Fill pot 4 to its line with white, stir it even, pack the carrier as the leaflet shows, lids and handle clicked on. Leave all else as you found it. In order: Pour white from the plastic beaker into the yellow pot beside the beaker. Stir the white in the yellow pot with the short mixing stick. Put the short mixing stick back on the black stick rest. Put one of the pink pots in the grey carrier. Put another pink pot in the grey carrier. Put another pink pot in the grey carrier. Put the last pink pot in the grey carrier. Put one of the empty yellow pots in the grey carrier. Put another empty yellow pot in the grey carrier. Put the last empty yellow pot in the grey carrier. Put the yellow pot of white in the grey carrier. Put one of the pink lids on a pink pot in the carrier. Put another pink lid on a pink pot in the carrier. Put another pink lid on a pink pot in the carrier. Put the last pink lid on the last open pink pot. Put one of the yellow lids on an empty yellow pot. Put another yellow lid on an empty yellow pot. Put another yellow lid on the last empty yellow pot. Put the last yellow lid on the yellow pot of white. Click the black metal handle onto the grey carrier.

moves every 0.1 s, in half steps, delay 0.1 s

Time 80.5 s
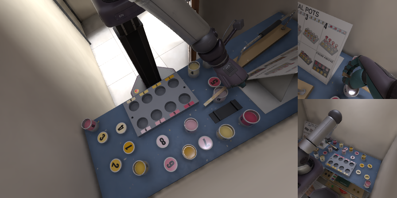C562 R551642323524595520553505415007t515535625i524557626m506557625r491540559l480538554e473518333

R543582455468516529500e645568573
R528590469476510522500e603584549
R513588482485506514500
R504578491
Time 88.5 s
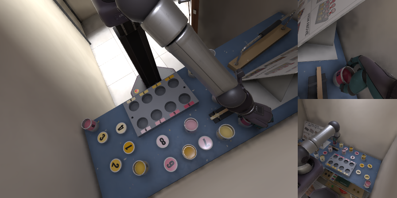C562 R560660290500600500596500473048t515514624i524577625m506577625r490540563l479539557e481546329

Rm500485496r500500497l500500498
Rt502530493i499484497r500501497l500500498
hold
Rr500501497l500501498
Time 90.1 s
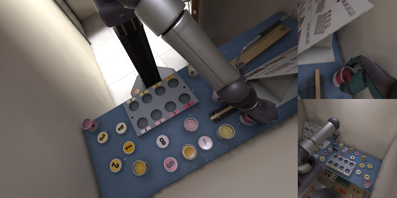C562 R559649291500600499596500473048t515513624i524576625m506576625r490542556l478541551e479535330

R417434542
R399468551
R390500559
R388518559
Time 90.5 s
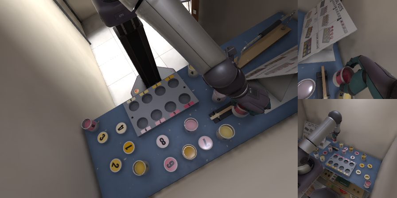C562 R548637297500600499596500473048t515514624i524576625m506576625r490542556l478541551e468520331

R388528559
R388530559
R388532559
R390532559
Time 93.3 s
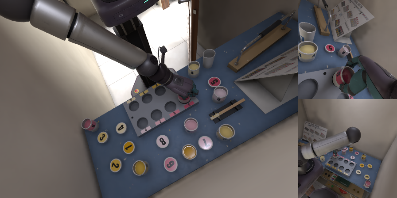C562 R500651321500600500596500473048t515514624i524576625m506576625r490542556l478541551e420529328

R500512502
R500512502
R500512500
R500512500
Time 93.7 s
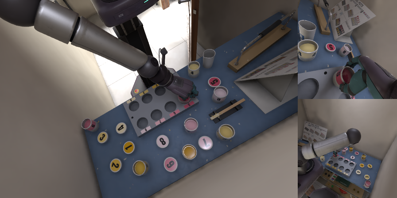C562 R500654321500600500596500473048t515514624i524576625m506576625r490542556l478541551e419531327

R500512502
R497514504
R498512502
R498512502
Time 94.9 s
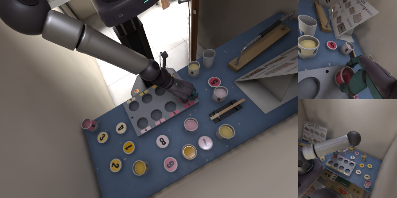C562 R500658321500600500596500473049t515513624i523576625m506577625r490543556l478541551e419536326

Rt500496500i501506500m500505500
Rt500485499i500518499m500518499r500498503l500499504
Rt500487500i500515500m500515500r500499506l500499503
Rt500492500l501498506
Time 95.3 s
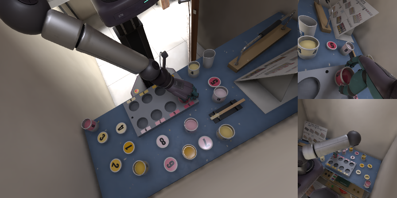C562 R500658321500600500596500473064t515506624i524585626m506585625r490541557l478541552e419536326

Rt500499500r500500503l501499504
R498486500t500498500i499504500m500504500r500500502l501499504
R498462502r500500502
R480442496498504500500r500500502
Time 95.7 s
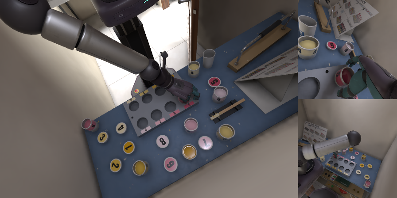C562 R500658321500600500596500473083t515497624i524596626m506595625r490540563l479539558e419535326

R452430493498510502500r500500502l500500501
R421442488497516504500r500500502e435440545
R395464483497518504500e416462550
R382488478495522503500
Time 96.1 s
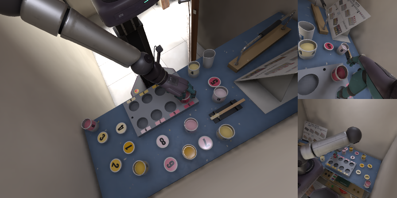C562 R494647320499600498595500469088t515495624i523599625m506598625r490540565l479539560e414525331

R374500477495522503500
R374504477495524503500
R374502477495522505500
R376502477495524505500
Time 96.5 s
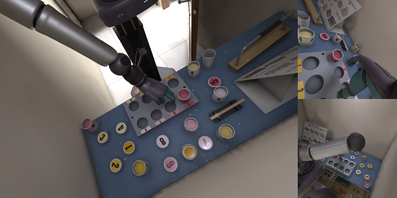C562 R473646316497600496590501456088t515495624i523599625m506598625r490540566l479539560e397523341

R376502477495524505500
R376502479495524503500
R374502479495522503500
R374502477495522505500
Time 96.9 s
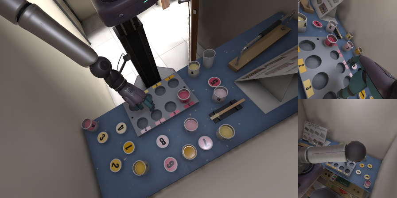C562 R451646311494600494583502444088t515495624i523599625m506598625r490540566l479539560e384523352

R376502477495524505500
R376502477495524505500
R376502477495524505500
R376502477495524505500
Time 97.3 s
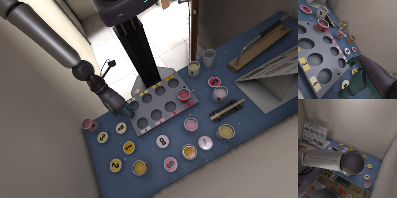C562 R429647307491599492574502433088t515495624i523599625m506598625r490540566l479539560e375524364

R376502477495524505500
R376502477495522503500
R376502477495522505500
R376502477495524505500
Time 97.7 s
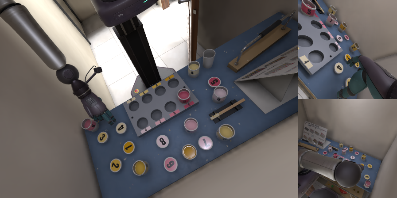C562 R407648303487599491564501423088t515495624i523599625m506598625r490540566l479539560e369526374

R378502478495524505500
R388502480495522503500
R404502482495518503500
R433500488497512504500
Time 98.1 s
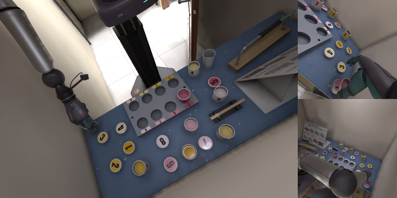C562 R386648298483598490553501415088t515495624i523599625m506598625r490540566l479539560e365529380

R465500494
hold
hold
hold
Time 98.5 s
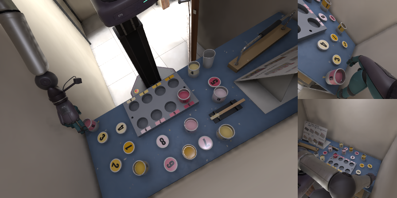C562 R377648297482598490549500413088t515495624i523599625m506598625r490540566l479539560e364531382

hold
hold
R504498501
R506498501
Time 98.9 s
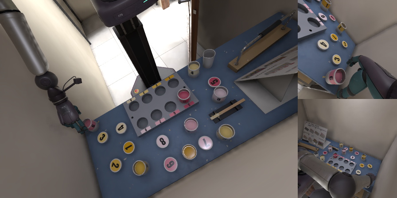C562 R377648297481598490548500413088t515495624i523599625m506598625r490540566l479539560e364531382

hold
hold
hold
R502522500498502500500t500505500i500494500m500495500
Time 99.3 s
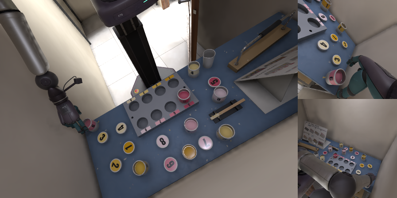C562 R377648297481598490548500413088t515495624i523599625m506598625r490540566l479539560e364531382

R502544500i500490500
R502562502t500505500i500495500m500495500
R500562502t500505500i500496500m500495500
R504544503t500502500i501500500m500499500
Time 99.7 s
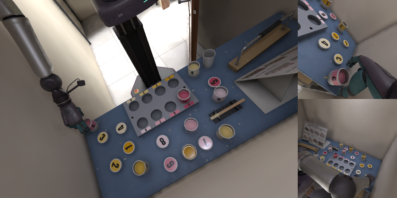C562 R377654297482598490548500412077t515500624i523591625m506593625r490540566l479539560e363536382

R502522502t500508501i500495500m500497500r500500499l500500499
Rt500503500i500498500r499500500l501500500
Rt500510500i500495500m500494500r500500499l500500499
Rt500498500i500501500m500499500r500500501l500500501
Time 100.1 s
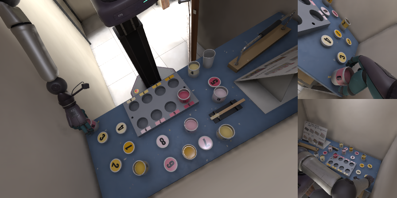C562 R378660297482598490548500412067t515506625i524587625m506590625r490540566l479539559e362542381

Rt500497500
Rt500502500i500495500m500495500
R502500500500498498500t500502500i500496500m500495500
Rt500503500i500496500m500495500
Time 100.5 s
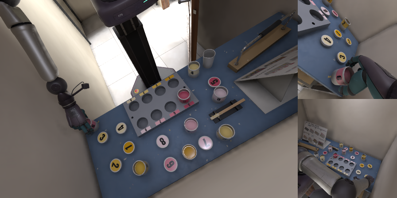C562 R377660297482598490548500412065t515507625i524586626m506587625r490540566l479539560e362542381

Rt500503500i500495500m500495500
R500498500500500500500m500495500
Rt500503500i500495500m500495500
Rt500504500i500495500m501500500
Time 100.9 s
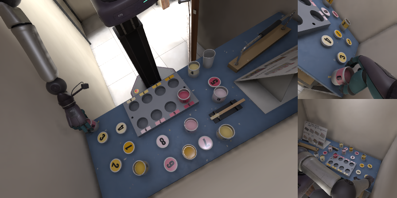C562 R378660297483598490548499413054t515511625i524580626m506580625r490540566l479539560e362542382

Rt500499500i500495500m500501500
Rt500504499i500498499m500497499r500500499l500500499
Rt501516498i499493499m500491498r500500497l500500498
Rt502528495i499488498m500487497l501500497
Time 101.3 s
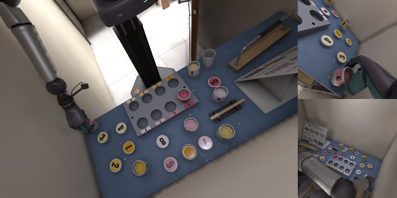C562 R377660296482598490548500412052t515511625i524577626m506579625r490540566l479539560e362542381

Rt502529494i499486497m500487496r500500497
Rt502530493i498484497m499484496r500500497l501501497
Ri498484497r500500497
R502494502r500500497l500500498
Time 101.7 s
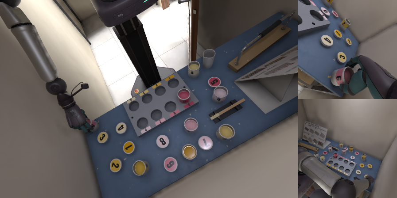C562 R377660297482598490548500412048t516514624i524576625m506577625r490540562l479539557e362542381

R504478503r500500497l500500498
R508456501
R526436505t501530494r500501497l500501498
R552426507
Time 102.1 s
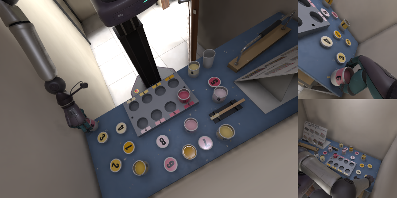C562 R378657297482598490548500412048t516514624i524576625m506576625r490540559l479540554e362540382

R585442513
R609466516t501530493r499501499l500501498
R622486520e531464455
R627492519
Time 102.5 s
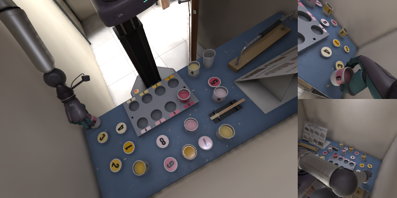C562 R390648298482598490548499412048t516513625i524575625m506576625r490541557l478541552e366527378

R626494521r500502499
R628494521
R628494521
R628494521e550494428
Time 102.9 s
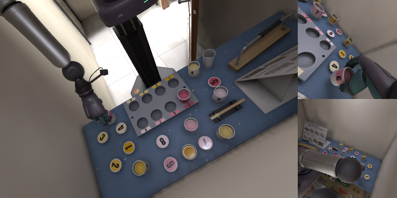C562 R411647301482598490548499412048t515513624i524575625m506576625r490543556l478541551e372523368

R628494521e552502428
R628494521e558508425
R628494521e565510422
R628494521e571514422
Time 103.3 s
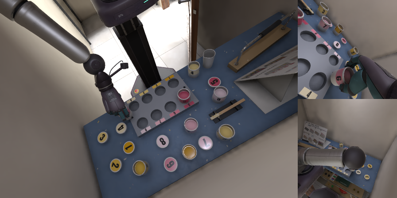C562 R433646304482598490548499412048t515513624i524575625m506576625r490543556l478541551e381523356

R628494521e577518423
R626494521e583522426
R626494521e588524429
R626494521e589526433
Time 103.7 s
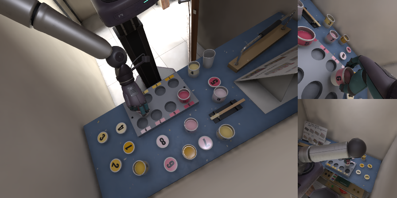C562 R455645308482598490548500412048t515513624i524575625m506576625r490543556l478541551e394526343

R622496520e595526438
R614502519e591530445
R585516515e571538458
R553530512e546546470
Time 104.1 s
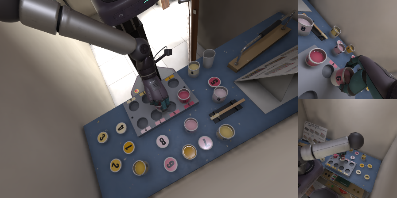C562 R476645311482598490548500412048t515513624i524575625m506576625r490543556l478541551e409530331

R523526506
hold
Rt500530493
hold
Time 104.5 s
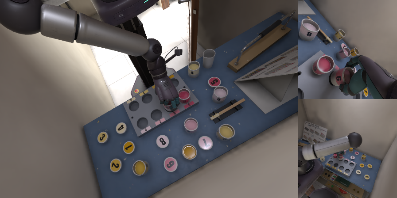C562 R483650312482598490548500412048t515513624i524575625m506576625r490543556l478541551e415536327

hold
hold
hold
R498498502
